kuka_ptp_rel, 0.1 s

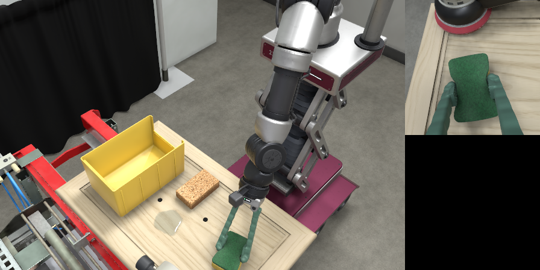R joints -25 63 -2 86 59 -3 128, 702 277 42, 50 15 -85, 30 -96 0, 47. Torso joints 337. Camera 1069 549 921, -48 -49 -73, -72 70 0

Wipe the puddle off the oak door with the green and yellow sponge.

PTP_REL {A1 -0.11, A2 0.03, A3 -0.13, A4 -0.06, A5 0.06, A6 0.07, A7 0.04}
GRIP(44.6)
